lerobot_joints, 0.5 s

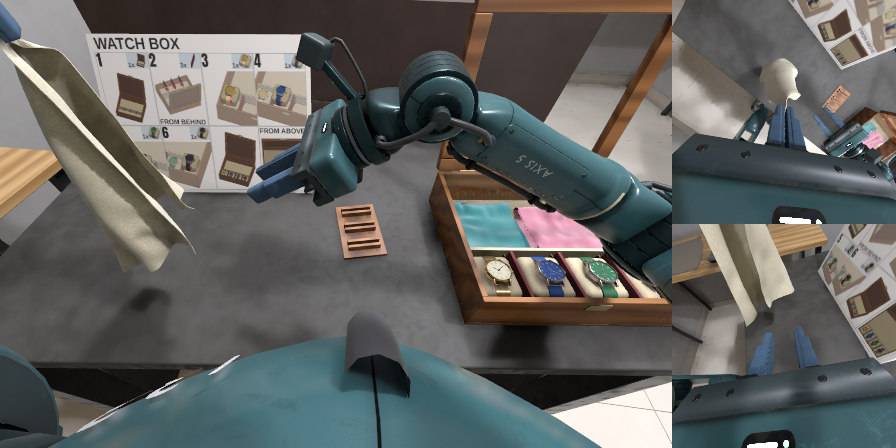R joints 70 21 -63 115 -97 58 -4, 364 121 203, 0 84 -54, 100 1 1, 28. L joints 6 137 31 110 -38 93 71, 317 271 376, 15 1 -99, 57 -82 8, 2. Torso joints 256. Base. Head 6 49. Camera 107 8 431, 66 7 -75, 10 -100 0
{"right_j1.pos": 70.2, "right_j2.pos": 21.4, "right_j3.pos": -62.5, "right_j4.pos": 115.1, "right_j5.pos": -96.6, "right_j6.pos": 57.8, "right_j7.pos": -3.8, "right_grip.pos": 25, "left_j1.pos": 5.9, "left_j2.pos": 137.0, "left_j3.pos": 30.9, "left_j4.pos": 109.5, "left_j5.pos": -38.1, "left_j6.pos": 93.0, "left_j7.pos": 70.9, "left_grip.pos": 2, "t1.pos": 255.7, "forward.pos": 0.0, "left.pos": 0.0, "turn_left.pos": 0.0, "pan.pos": 5.7, "tilt.pos": 48.8}

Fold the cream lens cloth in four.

{"right_j1.pos": 70.2, "right_j2.pos": 19.2, "right_j3.pos": -62.9, "right_j4.pos": 114.1, "right_j5.pos": -98.4, "right_j6.pos": 56.5, "right_j7.pos": -2.4, "right_grip.pos": 25, "left_j1.pos": 3.6, "left_j2.pos": 136.7, "left_j3.pos": 33.9, "left_j4.pos": 108.9, "left_j5.pos": -39.1, "left_j6.pos": 95.2, "left_j7.pos": 91.0, "left_grip.pos": 2, "t1.pos": 256.6, "forward.pos": 0.0, "left.pos": 0.0, "turn_left.pos": 0.0, "pan.pos": 5.8, "tilt.pos": 48.8}
